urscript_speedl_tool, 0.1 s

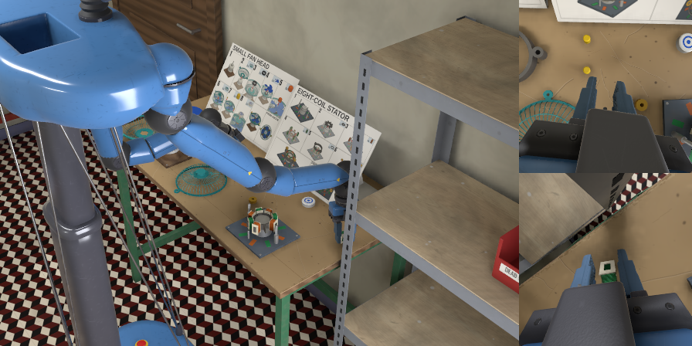R 267 1372 1607, 3 99 -17, -98 0 -22, 34. L -49 1287 1925, 49 83 25, 45 0 -90, 26. Base. Camera 1403, 0 57 82, 100 0 0

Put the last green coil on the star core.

speedl(in_tool([-0.001, -0.005, 0.005, 0.00, 0.00, 0.00]), a=5) # right
rq_move(254) # right
speedl(in_tool([0.000, 0.000, 0.000, 0.00, 0.00, 0.00]), a=5) # left
rq_move(184) # left
set_base([0.000, 0.000, 0.00])
